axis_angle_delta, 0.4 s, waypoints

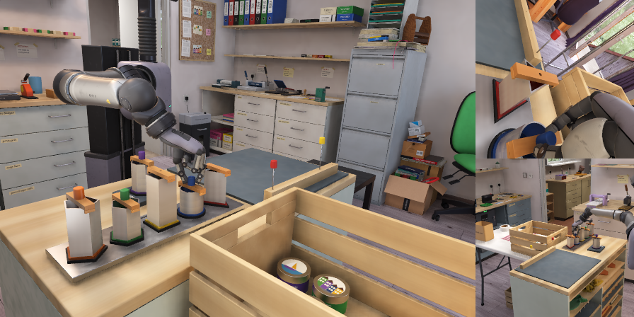R 472 -516 92, 4 2 -100, 96 28 4, 6, tips 13 28 105, 13 54 106, 6 37 53, -8 36 46. Base. Camera 759 -1126 340, -28 92 -28, 95 30 5

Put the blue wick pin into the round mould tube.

position: 0.0 0.0 0.2; gripper: 1.8; thumb: 0.1 -0.9 0.0; index: 0.0 0.6 0.0; middle: 0.0 0.0 0.6; ring: 0.0 -0.1 0.6
base: 0.0 0.0 0.0
